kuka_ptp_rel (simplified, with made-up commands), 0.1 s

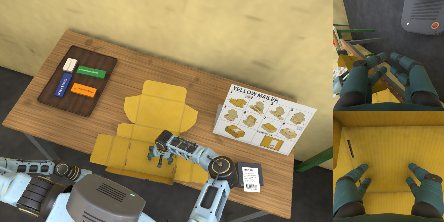R joints 88 18 -121 87 89 -58 -28, 452 -63 821, -1 0 -100, -14 99 0, 84, tips 19 -50 131, 19 50 131, -19 50 131, -19 -50 131. L joints -3 81 -56 126 98 -20 -76, 236 161 808, 8 -71 -70, -8 70 -71, 7, tips 18 12 131, 19 -11 131, -19 -11 131, -19 12 131. Torso joints 741. Base. Camera 20 -93 2085, 48 6 -88, 30 -95 10

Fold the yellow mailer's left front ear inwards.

R: PTP_REL {A1 -0.15, A2 -0.26, A3 0.00, A4 -0.40, A5 0.12, A6 -0.20, A7 -0.19}
R: GRIP(84.5)
L: PTP_REL {A1 2.11, A2 -0.28, A3 1.46, A4 -0.42, A5 0.31, A6 -2.82, A7 1.85}
L: GRIP(6.9)
